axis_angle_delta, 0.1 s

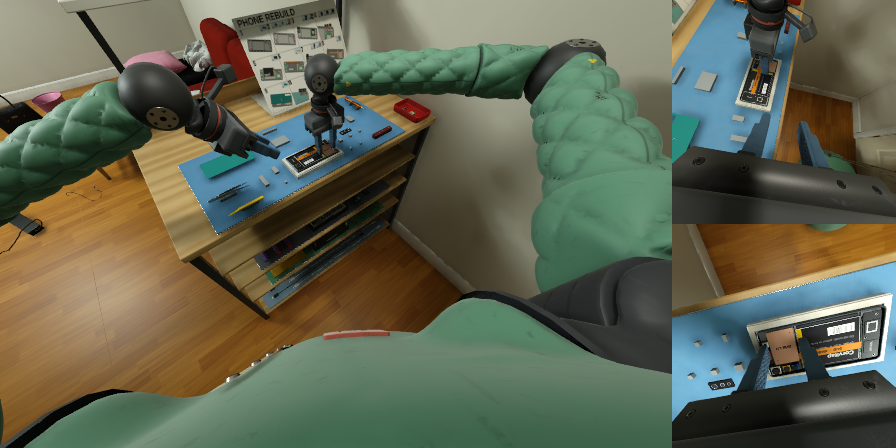R 726 -131 40, 0 -1 -100, -41 91 -1, 41. L 580 30 175, 28 -61 -74, -91 -41 0, 38. Base. Camera 130 -16 504, 54 -13 -83, -24 -97 0

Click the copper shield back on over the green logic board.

right position: 0.0 -0.1 -0.3; rotation: 0.77 0.63 -0.11 0.3; gripper: 5.0
left position: 0.0 0.0 0.0
base: 0.0 0.0 0.0
